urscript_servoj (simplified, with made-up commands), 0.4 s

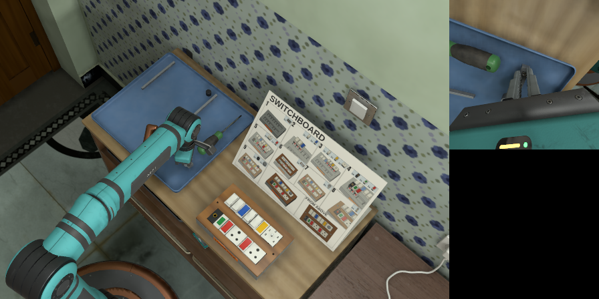R joints -4 -6 115 0 72 -112, 576 32 33, 0 0 -100, -90 -43 0, 12. Camera 33 -493 1500, 39 27 -88, 58 -82 0
servoj([-0.0624, -0.1117, 1.9998, -0.0029, 1.2505, -1.9532])
rq_move(227)

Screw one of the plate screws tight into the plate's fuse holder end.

servoj([-0.0622, -0.1167, 1.9803, -0.0030, 1.2760, -1.9535])
rq_move(255)
